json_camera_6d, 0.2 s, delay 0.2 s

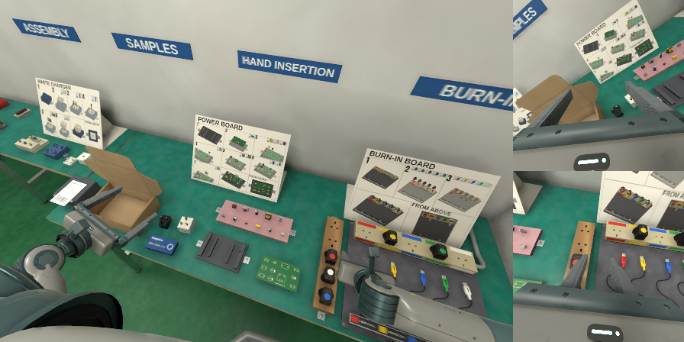R 314 284 743, 21 3 98, 95 25 -21, 52. L -375 101 710, 32 -36 88, 80 60 -4, 128. Base. Camera 839, 0 -66 -75
{"right": {"position": [0.314, 0.284, 0.743], "rotation": [0.247, -0.969, -0.025, 0.945, 0.247, -0.213], "gripper": 0.052}, "left": {"position": [-0.375, 0.101, 0.710], "rotation": [0.514, -0.710, -0.481, 0.798, 0.602, -0.036], "gripper": 0.128}, "base": [0.000, 0.000, 0.000]}

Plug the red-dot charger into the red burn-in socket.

{"right": {"position": [0.252, 0.285, 0.743], "rotation": [0.247, -0.969, -0.017, 0.945, 0.245, -0.216], "gripper": 0.052}, "left": {"position": [-0.375, 0.101, 0.710], "rotation": [0.514, -0.710, -0.482, 0.798, 0.602, -0.036], "gripper": 0.128}, "base": [0.000, 0.000, 0.000]}
